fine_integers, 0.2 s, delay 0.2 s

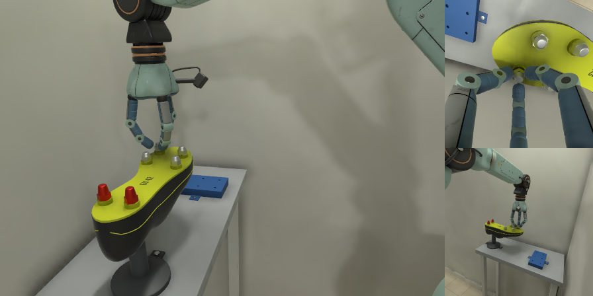R 519 -206 186, 0 0 -100, 35 94 0, 18, tips 0 -17 146, 15 8 146, -15 8 146. Base. Camera 349 329 368, 8 -94 -34, -100 -7 -3
51938,-20634,18570,5649,30894,18,1824,0,-1691,14648,1479,846,14632,-1521,847,14622,0,0,0

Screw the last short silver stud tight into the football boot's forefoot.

51914,-20641,18596,-9407,29989,-79,1008,0,-1191,14648,1080,645,14632,-1121,647,14622,-4,1,0
